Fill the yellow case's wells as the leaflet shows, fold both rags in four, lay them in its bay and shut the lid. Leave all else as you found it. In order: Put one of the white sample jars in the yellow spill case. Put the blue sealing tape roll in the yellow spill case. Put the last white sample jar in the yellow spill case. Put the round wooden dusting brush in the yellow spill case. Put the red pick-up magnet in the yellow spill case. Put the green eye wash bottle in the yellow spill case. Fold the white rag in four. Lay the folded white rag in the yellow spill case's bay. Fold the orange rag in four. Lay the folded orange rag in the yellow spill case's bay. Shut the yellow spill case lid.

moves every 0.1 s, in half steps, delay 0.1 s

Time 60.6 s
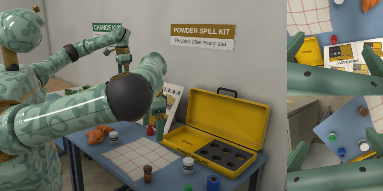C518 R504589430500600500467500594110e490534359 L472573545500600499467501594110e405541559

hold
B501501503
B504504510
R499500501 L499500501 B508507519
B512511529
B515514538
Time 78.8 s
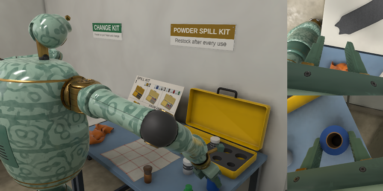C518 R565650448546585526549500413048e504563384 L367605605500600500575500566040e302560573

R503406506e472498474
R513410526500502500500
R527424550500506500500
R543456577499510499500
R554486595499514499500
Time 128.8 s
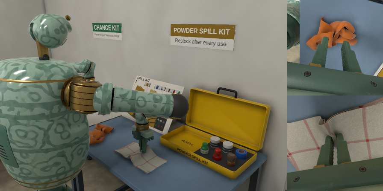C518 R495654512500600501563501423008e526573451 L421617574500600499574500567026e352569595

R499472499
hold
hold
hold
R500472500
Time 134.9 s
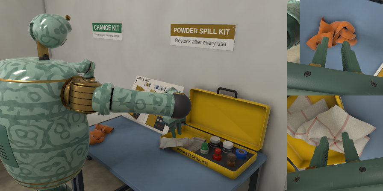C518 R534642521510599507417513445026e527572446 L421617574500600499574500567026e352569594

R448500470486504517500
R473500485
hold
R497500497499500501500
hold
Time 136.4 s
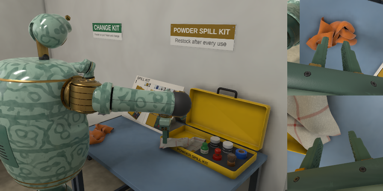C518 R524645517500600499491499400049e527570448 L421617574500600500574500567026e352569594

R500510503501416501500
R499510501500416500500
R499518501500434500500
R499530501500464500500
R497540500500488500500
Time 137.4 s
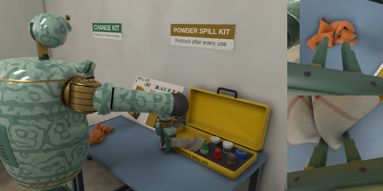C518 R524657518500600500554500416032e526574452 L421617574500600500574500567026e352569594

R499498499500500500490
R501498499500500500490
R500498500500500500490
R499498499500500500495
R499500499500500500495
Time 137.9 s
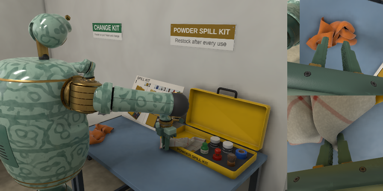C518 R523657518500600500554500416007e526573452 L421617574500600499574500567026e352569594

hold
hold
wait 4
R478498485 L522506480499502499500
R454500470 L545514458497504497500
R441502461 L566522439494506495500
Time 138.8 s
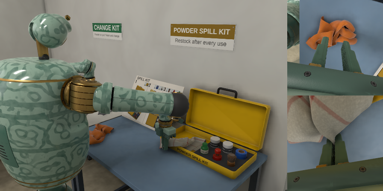C518 R520657516500600500554500416003e526574449 L425618571500600499575501567026e358570594

R436502454501500501500 L580526427493508493500
R435502447 L587530420491510492500
R442502439500496500500 L588530418491510492500e594542470
R461500433500484500500 L587528420491510492500e590546463
R478500427499474501500 L588528418491508492500e585544457
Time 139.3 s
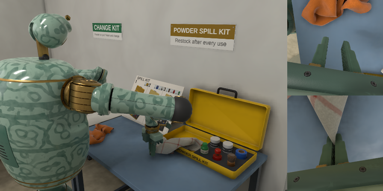C518 R504658502500600501556500417003e527574437 L447626550505599491580501560026e383580588

R492502424499468501500 L588530418490510490500
R504502426500468500500 L585528418491512489500
R504502435500472500500 L580526421494506492500
R501500446500478500500 L576526426
R500500467500488500500 L571526427
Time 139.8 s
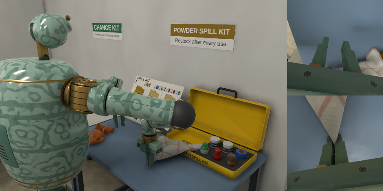C518 R503658482500600501577500436003e525571420 L471634528510598483584501554026e405588572

R501500490 L569524427500500497500
L561520439
L544516453
L522508477
L507500493
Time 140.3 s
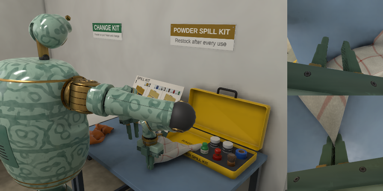C518 R503659480500600501579500439003e525570419 L486640512510598483584501554026e417590556

hold
hold
R477498498500506500500e503498508 L499502518501500501500e493506504
R456498497499512501500 L498502540504500501500
R442500495499516501500 L497504555504500501500
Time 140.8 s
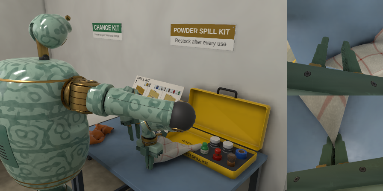C518 R500658479500600501577501436003e525570421 L486640514510598484584500554026e416590558

R435500493500520500500 L498504564506500503500
R431498495500520500500 L499502557506500503500
R432498493499520501500 L498502542504500501500
R439498495499516501500 L498502523
R452498496500512500500 L499500507501500501500
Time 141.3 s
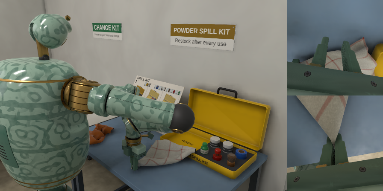C518 R482658478499600500564500423003e525577428 L486641528508599488584499554026e414589562

R473500497500508500500 L500498500
hold
hold
hold
hold
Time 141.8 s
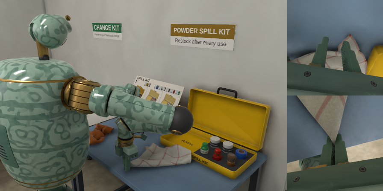C518 R477658478499600500561500420003e525578430 L486641528508599488584500554026e414589561

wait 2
L507506498499496499497
L524524495497488497500
L539542490494480495500
L552554489491472492500
L556556487491470492500
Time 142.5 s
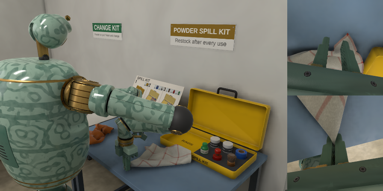C518 R477658478499600500561500420003e525578430 L493648527511598486578500563023e417593554

L549550489493470490500
L535538492494476492500
L524530495
L514528497500496497500
L507528498
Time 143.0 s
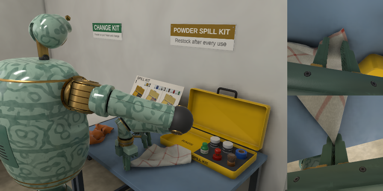C518 R477658478499600500561500420003e525578430 L503660525519597483564501577023e421595543

L501524499
L499520501
L497514503500500500494
L494510503
L493508504499500501490
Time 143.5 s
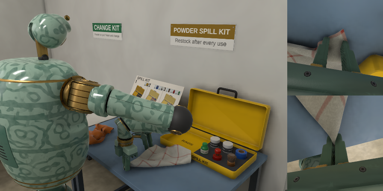C518 R477658478499600500561500420003e525578430 L503660524521596484564499577017e421596544

L496508504
L497508503501500501496
L497506503
L497506503500498500495
hold
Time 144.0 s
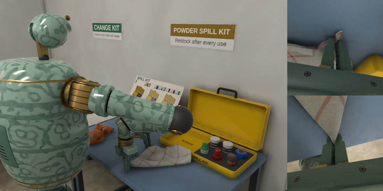C518 R477658478499600500561500420003e525578430 L503660525520597484564500577002e421596544

L499504501
L497504503
hold
hold
R507480507497496503500 L493482513503498503500
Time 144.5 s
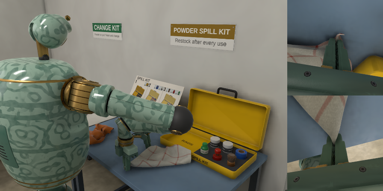C518 R477658478499600500561500420003e525578430 L503660525521596483564500577002e421596544

R517458514496490504500 L491456524504494501500
R527440520495488506500 L488432533504492501500
R535428524492486506500e508448500 L484418540506490503500
R539422529493480507500e506448503 L483414544507486501500
R542422531496476507500e503452503 L482416549509482503500
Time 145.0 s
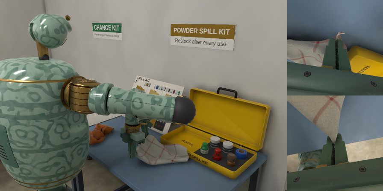C518 R485641484494600495571500429003e527567429 L500642535521597491556496582002e417590556

R545424534499476504500 L480420547509482503500
R548424537500476503500 L482422546507484501500
R546424538500478500500 L480422544507484501500
R546424541501478499500 L480422542507482501500
R545428543503478497500 L480424539507482501500
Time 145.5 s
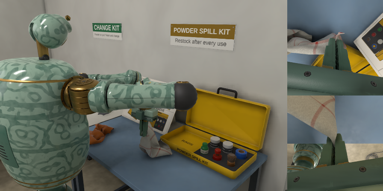C518 R498620494493600493585502447003e527555430 L494621547521598501542490590002e414578567

R545428545504478496500 L480424536506482503500
R547428547507476493500 L481426534506482503500
R545428548508476494500 L480430533506482500500
R545430551507476493500 L480432530506482500500
R545432554508476491500 L481434529504482501500
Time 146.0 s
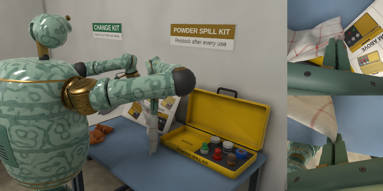C518 R511600507499600499595500468003e527545437 L489601557520597510526484595002e411563573

R547434558510476490500 L481432529504482501500
R545440557508478488500 L481434529504484501500
R537452548507482490500 L484446523504488501500
R527464536505488491500 L488462516503490500500
R515482519503494494500 L493480510
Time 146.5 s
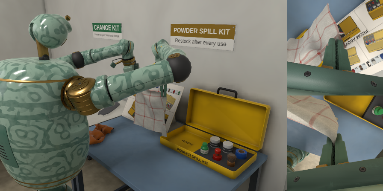C518 R522585521507600506599494486003e525537446 L485585563518597516513482597002e408551575

L496492504501498501500
L499500501501498501500
R501500496
hold
hold
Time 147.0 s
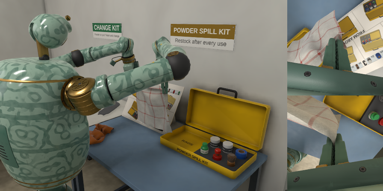C518 R523584522508599506599493487003e524537447 L485584563518597516512482598002e408550575

hold
hold
hold
hold
hold
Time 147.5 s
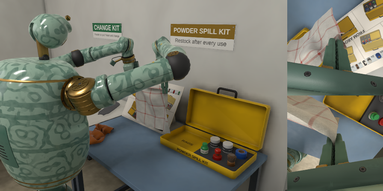C518 R523584522508599507599493487003e524537447 L485584563518597516512482598002e408550575

hold
hold
hold
hold
hold
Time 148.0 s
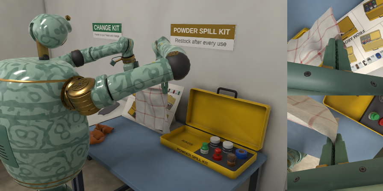C518 R523584522508599507599493487003e524537447 L485584563518597516512482598002e408550575

hold
hold
hold
hold
hold
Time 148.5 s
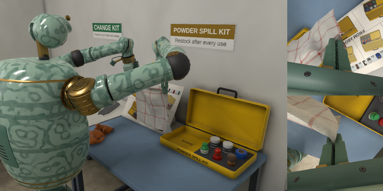C518 R523584522508599507599493487003e524537447 L485584563518597516512482598002e408550575

hold
hold
hold
hold
hold
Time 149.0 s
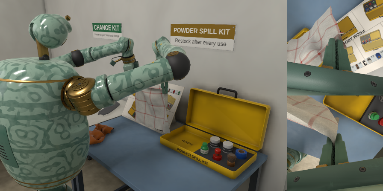C518 R523584522508599507599493487003e524537447 L485584563518597516512482598002e408550575

hold
hold
hold
hold
hold
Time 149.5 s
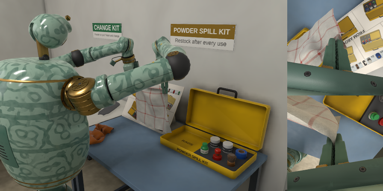C518 R523584522508599507599493487003e524537447 L485584563518597516512482598002e408550575

hold
hold
hold
hold
hold
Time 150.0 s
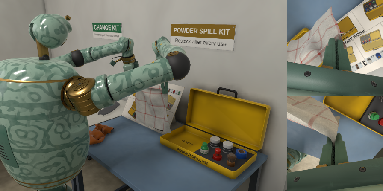C518 R523584522508599507599493487003e524537447 L485584563518597516512482598002e408550575

hold
hold
hold
R509524503 L509522505497500503500
R516550507 L519548507495500506500
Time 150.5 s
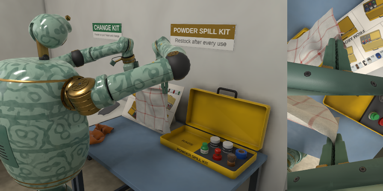C518 R523586523508599506599493487003e525538447 L486586564517597515512483598002e409551574

R514568502500502503500 L517568502493500507500
R503576491499502504500e508532497 L505576491493500507500
R478582474495502506500 L481580474495500506500
R455582457493500507500 L456580459496500504500
R442584448493500507500 L443584449495500506500
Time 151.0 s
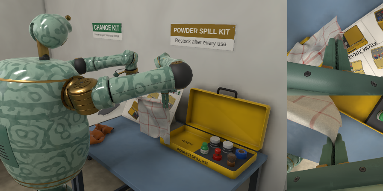C518 R520607519503600503599497487003e527547445 L484607559511599510512489599002e409563575

R438584444493500507500 L439586442493500507500
R437586441495500509500 L436588440492500509500e475558512
R437584441495502509500 L436586440492500509500
R435582441493502507500 L436584440492502509500
R433578440493500507500 L433580440492502509500
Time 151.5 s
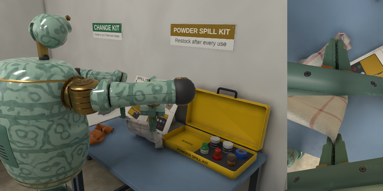C518 R503630503497600497599503486003e528559439 L467630543504600504513496599002e402578578

R432570438492500509500 L432572438489500512500
R432560438492500509500 L433562437488500513500
R433554440493500510500 L435556438486500515500e483546492
R433552440493500510500 L435552438485500516500e483546489
R442542445493500507500 L440542447489500512500e486536492
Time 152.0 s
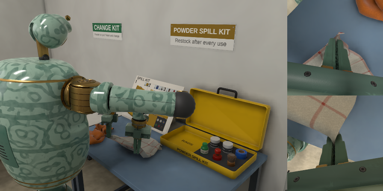C518 R484648486488599490598510485003e527569435 L448648527492599493513508599002e396590577

R452532455495500506500 L451532456493500507500e487528493
R461530466496500504500 L462530464495500506500e488526492
R471530475497500503500 L472532474e490526490
R487534488 L488534489499500501500e490526490
R501532501499500501512 L501532501499500501513
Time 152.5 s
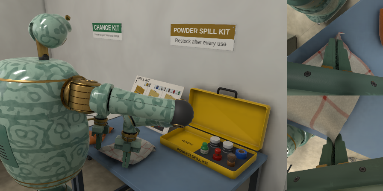C518 R475657478485598486598513485003e526575435 L439658518487599489512513598002e393598575

R506520505 L506520505
R504504504501498501526 L504504504500500500523
L501496501
R500494500500500500497 L500496500
R500494500 L500494500
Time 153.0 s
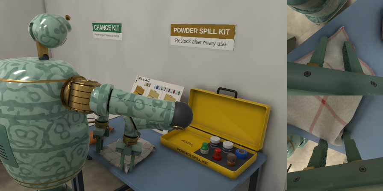C518 R476659479484598486598514486029e526576435 L440660519487598488512513598030e393599574

R500490500 L500490500
R500470500 L500470500
R501450501501502499512e505468494 L500450503501500499510
R513444510500510497500e505466491 L507444513501502499500
R523450516499522499500 L516450524500506500500
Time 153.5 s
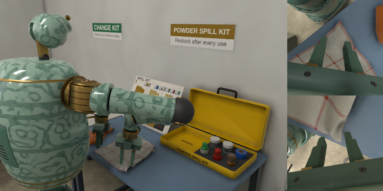C518 R478650480485598487598513482039e527571433 L441650521488599489513513598040e395592577

R520468516497544497500 L516468524500514497500
R517486514496564493500 L513486518501520496500
R516496512497572492500 L512494517503522494500
R519496515497576492500 L513494521503524494500
R523496516497576492500 L516496526504524496500
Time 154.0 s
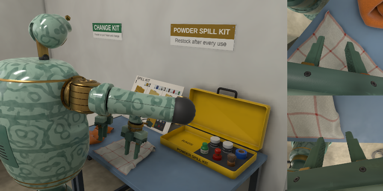C518 R483645484485599494572507431039e527571428 L445645526490599492532511594040e395589578

R526496519497574492500 L519496529504522496500e499506499
R527496520496574493500e500498497 L521496528503522494500e496508499
R529496522496574493500 L519496529503522494500
R530494520497574492500 L519496529503522494500
R530494520497574492500 L522494529503524494500
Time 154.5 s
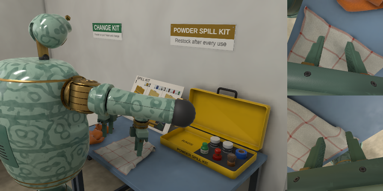C518 R491644490489599499508500400039e526571426 L451644535494600496552506585040e395590579

R529496519497574492500 L521494528503524494500
R529496519495574490500 L521496528503522494500
R529496519497572492500 L521496528503522494500
R527494518497570492500 L519496529503522494500
R523496513498560493500e502498513 L516494524503518494500
